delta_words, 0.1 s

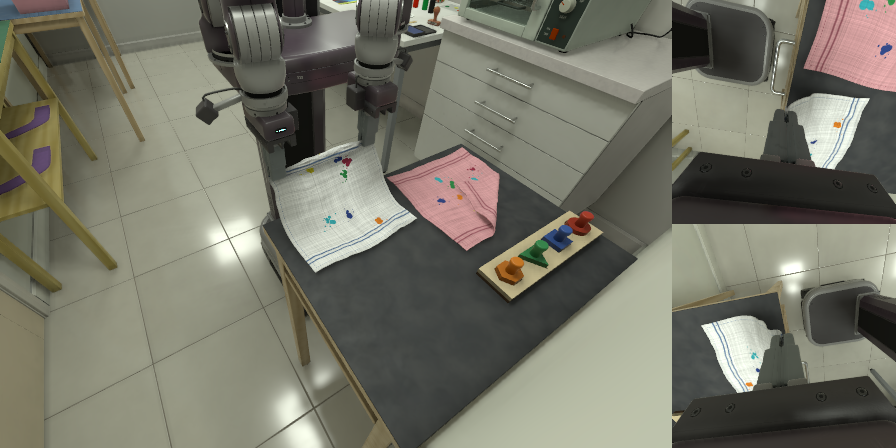R -104 360 455, 0 100 -1, -53 1 85, 3. L 70 361 569, 0 100 0, 53 0 -85, 3. Base. Camera 1256, 1 74 67, 100 -2 0

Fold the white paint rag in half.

R right 3 down 2 near 6 tipaway 0 close 3 L right 3 down 2 near 4 tipaway 0 close 3 B500500500
